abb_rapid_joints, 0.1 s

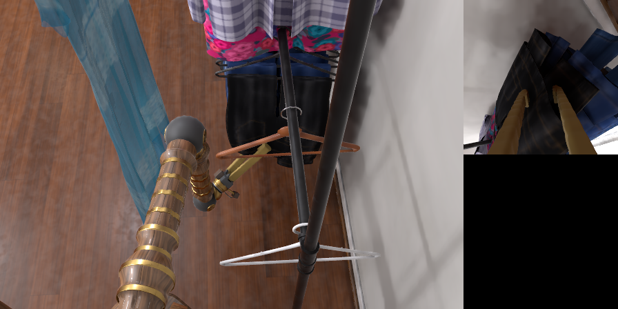R joints -33 95 83 46 -113 -42, 933 348 402, 89 -21 41, 43 67 -60, 69. Camera 50 -354 2142, 38 37 -85, 65 -76 -5
MoveAbsJ [-33.4,95.5,83.2,46.1,-113.1,-42.4], vmax, fine, tool0;
g_MoveTo 69.4;

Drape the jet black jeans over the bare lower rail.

MoveAbsJ [-33.4,95.4,83.3,46.1,-113.1,-42.4], vmax, fine, tool0;
g_MoveTo 62.3;
